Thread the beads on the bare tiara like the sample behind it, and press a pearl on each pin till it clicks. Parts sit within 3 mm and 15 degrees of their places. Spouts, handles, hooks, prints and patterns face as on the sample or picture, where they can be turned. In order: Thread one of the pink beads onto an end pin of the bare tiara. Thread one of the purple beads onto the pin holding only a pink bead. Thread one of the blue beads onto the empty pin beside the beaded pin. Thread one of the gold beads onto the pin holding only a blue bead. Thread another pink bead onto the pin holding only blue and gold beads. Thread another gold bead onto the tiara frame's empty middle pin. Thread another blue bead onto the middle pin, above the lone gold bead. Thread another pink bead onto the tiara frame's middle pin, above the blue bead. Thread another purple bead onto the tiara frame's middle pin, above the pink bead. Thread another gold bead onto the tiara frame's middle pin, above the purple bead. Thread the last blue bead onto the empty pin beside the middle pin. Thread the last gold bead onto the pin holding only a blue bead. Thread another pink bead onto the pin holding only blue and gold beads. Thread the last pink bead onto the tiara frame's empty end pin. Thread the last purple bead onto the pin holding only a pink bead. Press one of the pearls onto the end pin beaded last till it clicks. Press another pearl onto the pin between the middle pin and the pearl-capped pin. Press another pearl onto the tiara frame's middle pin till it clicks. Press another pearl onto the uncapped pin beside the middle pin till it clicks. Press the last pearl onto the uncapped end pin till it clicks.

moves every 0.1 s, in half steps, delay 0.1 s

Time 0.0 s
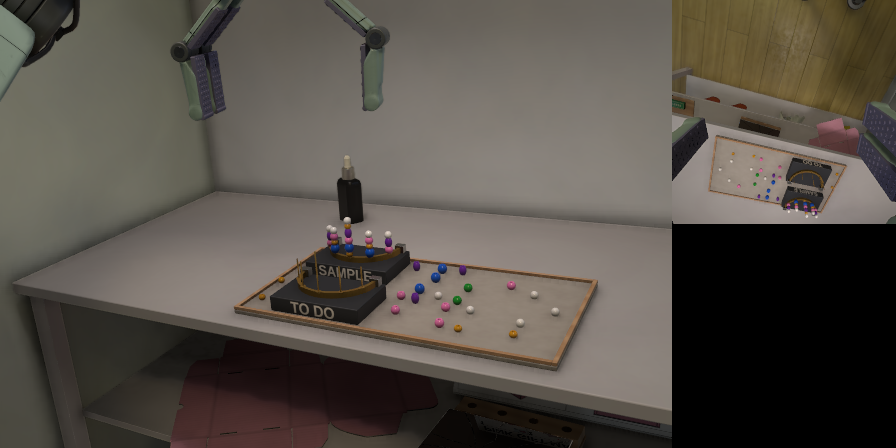C517 R490519389500600500403500524120e422493436

hold
B505498498
B516492492
B529485486
B536481483
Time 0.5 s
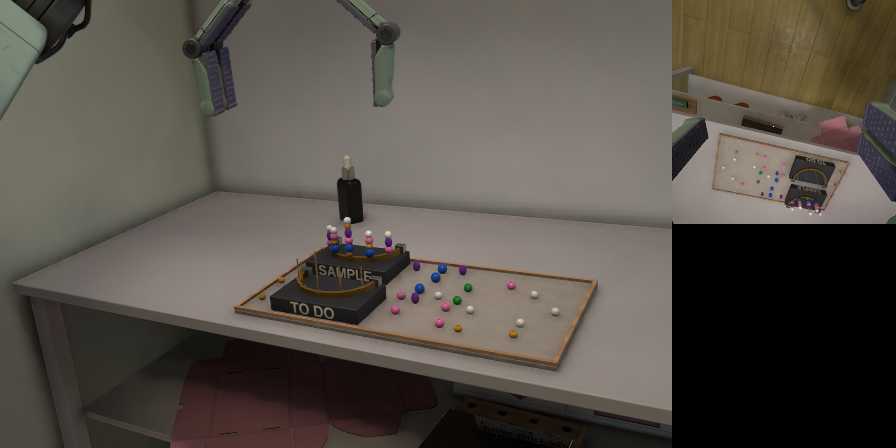C517 R494518391501600500403501525120e425493438

B532483485
B519490491
hold
hold
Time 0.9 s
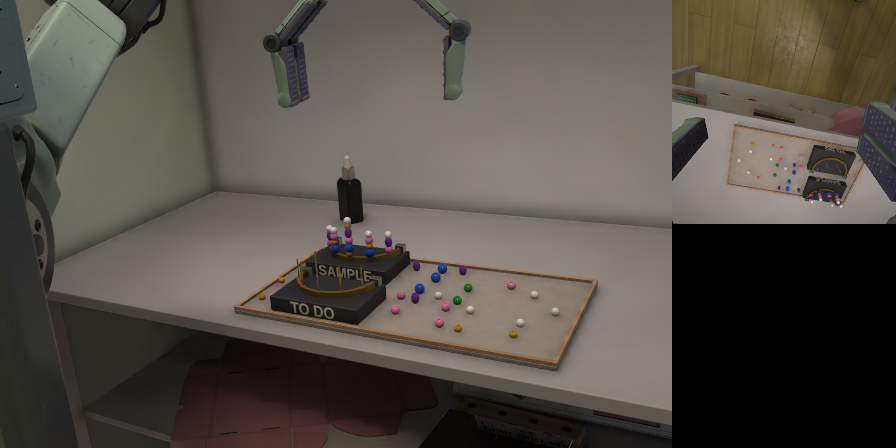C517 R507519397500600500404500529120e441493448

hold
hold
hold
R500502500500500500460
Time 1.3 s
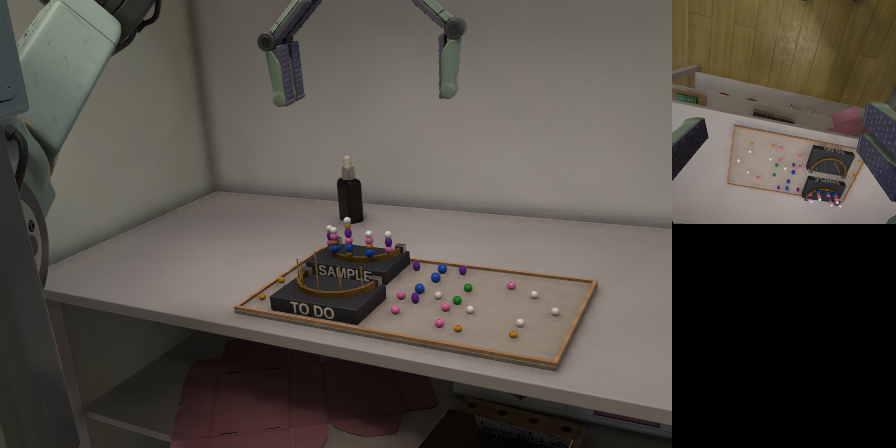C517 R506519397500600500404500529120e440493447

R502510509500500500460
R506520519500498500460
R511538533500498500460
R516556548500498500460
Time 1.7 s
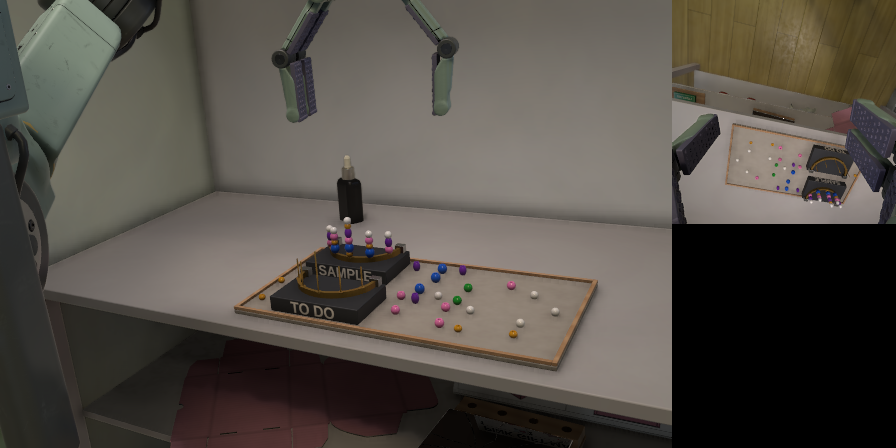C517 R507523400500600500404500528097e439496449

R521574562500496500460e476538519
R523584571500496500460e465522512
R527594581500496500460e470532514
R529602589501496499460
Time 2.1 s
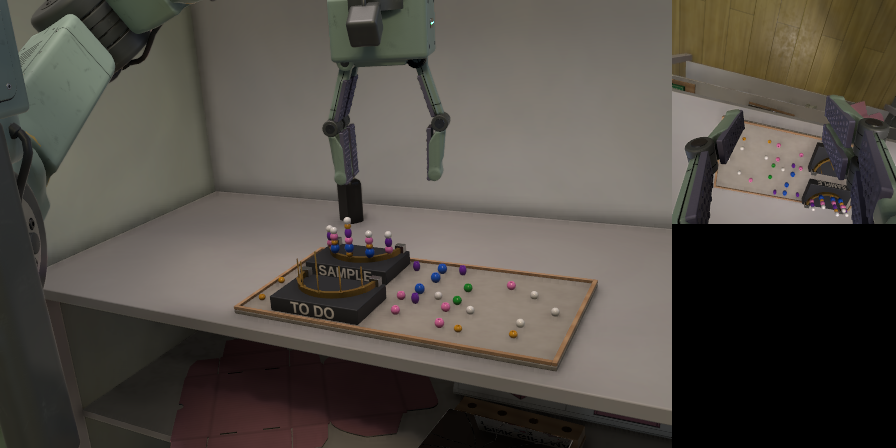C517 R511538413500600500403500526064e435502452

R531608591501494499460
R529608592501494499467
R530610594501494499500
R531606591501494499500
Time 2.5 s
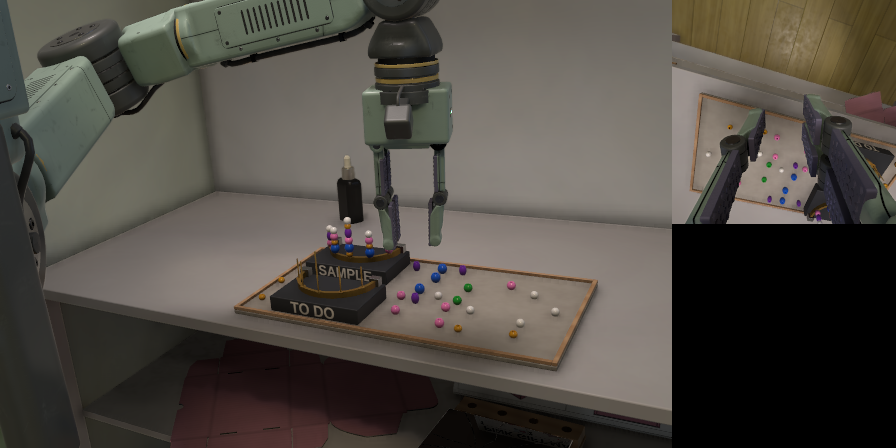C517 R518561432500600499402500522028e432514456

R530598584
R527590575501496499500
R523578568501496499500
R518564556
